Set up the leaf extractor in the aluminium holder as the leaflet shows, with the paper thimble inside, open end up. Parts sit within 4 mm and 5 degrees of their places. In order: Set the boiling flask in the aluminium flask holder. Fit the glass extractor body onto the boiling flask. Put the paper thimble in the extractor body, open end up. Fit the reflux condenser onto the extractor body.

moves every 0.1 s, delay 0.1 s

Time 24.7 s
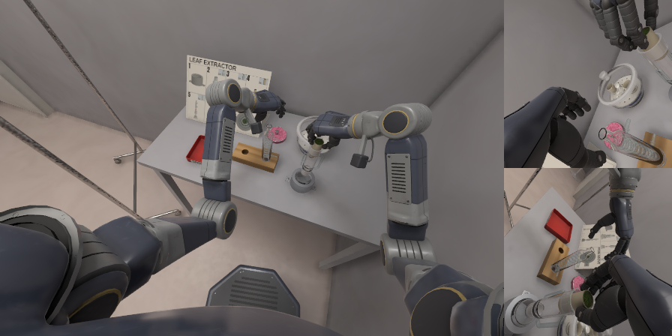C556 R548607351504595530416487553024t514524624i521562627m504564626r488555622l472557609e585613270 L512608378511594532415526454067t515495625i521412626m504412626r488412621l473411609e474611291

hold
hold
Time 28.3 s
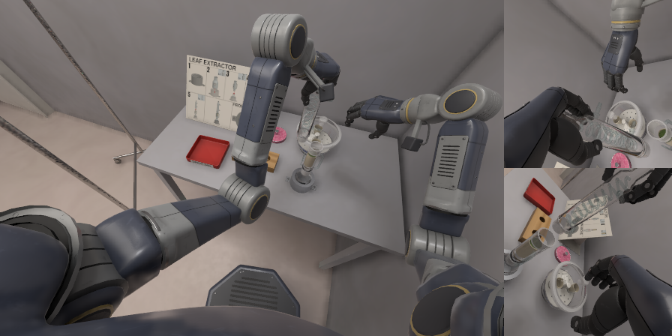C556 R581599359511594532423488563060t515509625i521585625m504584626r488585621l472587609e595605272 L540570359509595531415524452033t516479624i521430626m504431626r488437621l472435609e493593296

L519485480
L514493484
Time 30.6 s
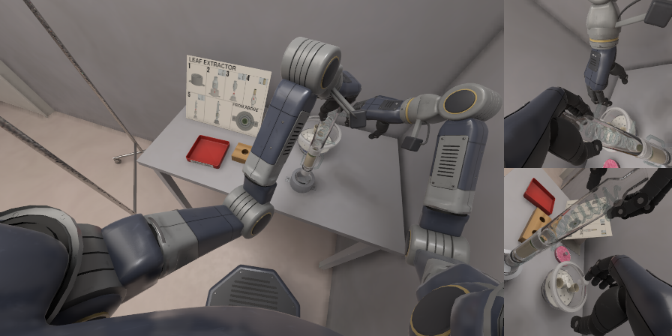C556 R581599359511594532423488563060t515509625i521585625m504584626r488585621l472587609e595605272 L549577351507595532416523451033t515479624i521431626m504431626r488437621l472435609e495597290

L499500499t501479495i500512497m500508498
Lt500493499i500504499m500503499
L498499499t500501500i500499500m500499500r500499500l500499500
Lt500502500i499498500m500498500r500497500l500497500
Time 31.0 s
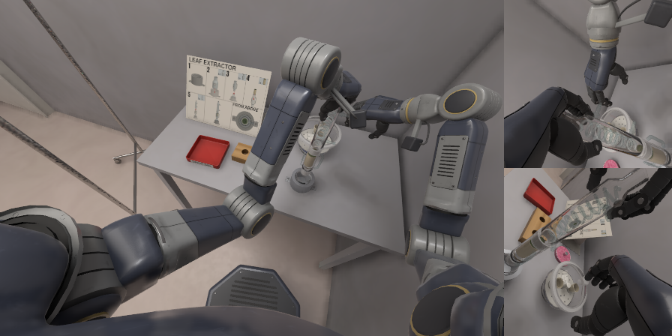C556 R581599359511594532423488563060t515509625i521585625m504584626r488585621l472587609e595605272 L549577351507594532416523451034t515479625i522430626m504431626r488437621l472435609e495597290

Lt500503500i500497500m500497500r500496500l500496500
Lt500504500i500496500m500496500r500495500l500495500
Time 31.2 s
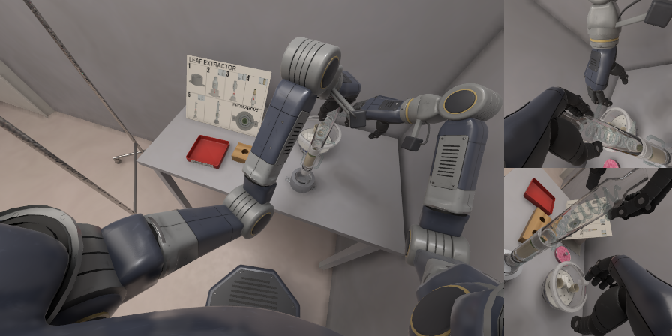C556 R581599359511594532423488563060t515509625i521585625m504584626r488585621l472587609e595605272 L549577351507595532416523451037t515481625i521429626m504430626r488436621l472434609e495597290

Lt500509499i500489499m500488499r500487500l500483500
Lt500508500i500490500m500489499l500486500
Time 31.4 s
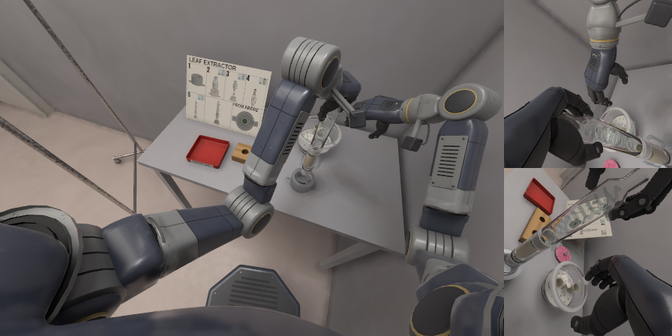C556 R581599359511594532423488563060t515509625i521585625m504584626r488585621l472587609e595605272 L549577351507595532416523451041t515483625i521427626m504427626r488433621l472431609e495597290

Lt500505500r500488500l501490500
Lr500492500l501496500
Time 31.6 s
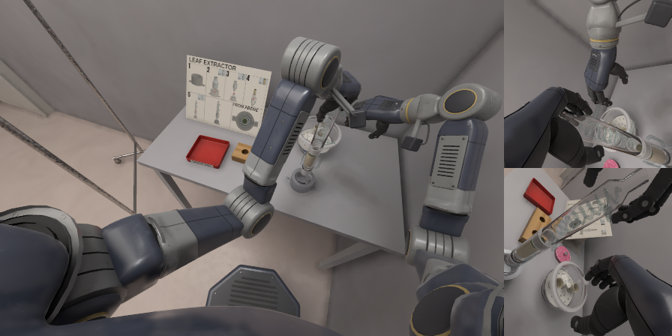C556 R581599359511594532423488563060t515509625i521585625m504584626r488585621l472587609e595605272 L549577351507595532416523451055t515489624i521419625m504419625r488424622l472419609e495597290

Ll500497500
Lr500497500l500497500
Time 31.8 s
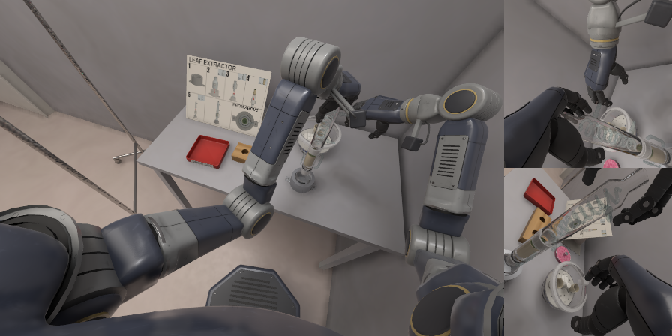C556 R581599359511594532423488563060t515509625i521585625m504584626r488585621l472587609e595605272 L549577351507595532416523451059t515490624i521417626m504417625r488419622l473417609e495597290

R500499499 Lt500499500
R504499500 L499498499
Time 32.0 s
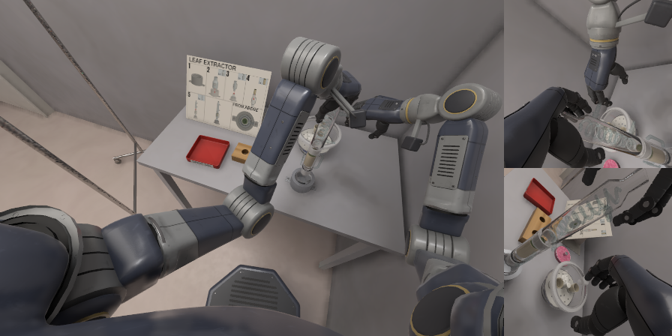C556 R581599359511594532423488563060t515509625i521585625m504584626r488585621l472587609e595605272 L549577351507595532416523451059t515490624i521417626m504416625r488416622l472414609e495597290

R510499501 L499495499
R517499503 L499489499e506491502
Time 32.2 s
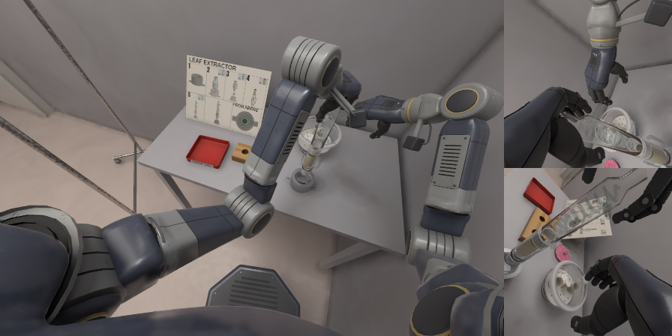C556 R582599359511594532423488563060t515509625i521585625m504584626r488585621l472587609e595604272 L549576351507595532416523451058t515490624i521417626m504416625r488416622l473414609e495597290

R522499504 L499481499e509486504
R520499504 L499468498
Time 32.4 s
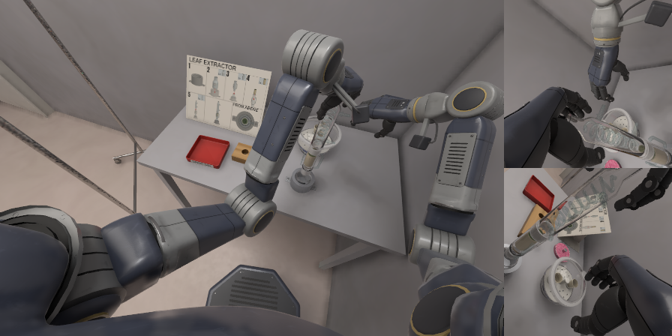C556 R587599360511594532423488563060t515509625i521585625m504584626r488585621l472587609e596603272 L549574351507595532416523451058t515490624i521417626m504416625r488416622l473414609e496595291

R513499502 L498458499
R506498501 L497462500
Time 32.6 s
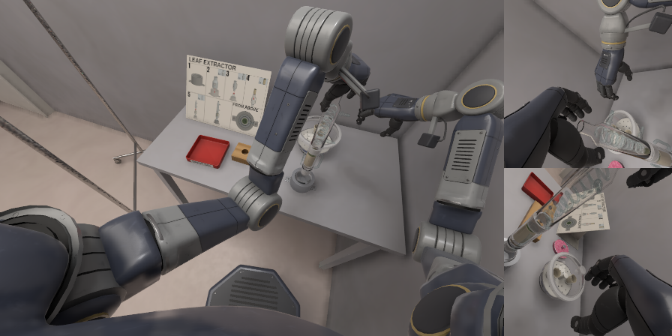C556 R591599361511594532423487563060t515509625i521585625m504584626r488585621l472587609e597602272 L549565351507595532416523451058t515490624i521417626m504416625r488416622l473414609e498590292

L495472501
R498499499 L487481507
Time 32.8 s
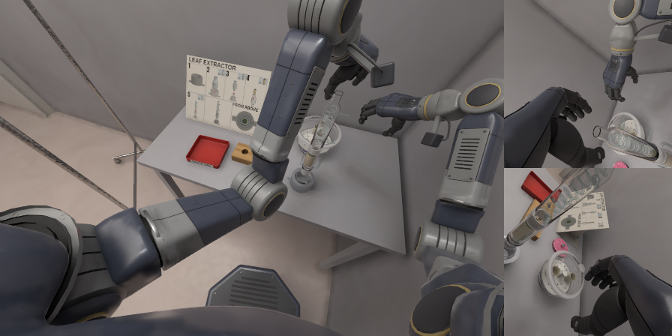C556 R592599361511594532423487563060t515509625i521585625m504584626r488585621l472587609e598601273 L548558351507595532416523451058t515490624i521417626m504416625r488416622l473414609e500583295

L477488514
L467492522
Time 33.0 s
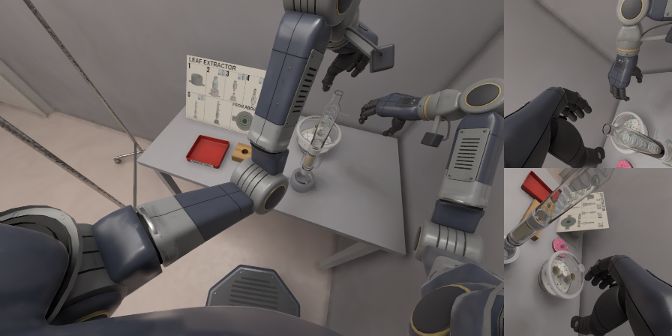C556 R592599361511594532423487563060t515509625i521585625m504584626r488585621l472587609e598601273 L545554354507595532416523451058t515490624i521417626m504416625r488416622l473414609e500580297

L463494525
L469497520
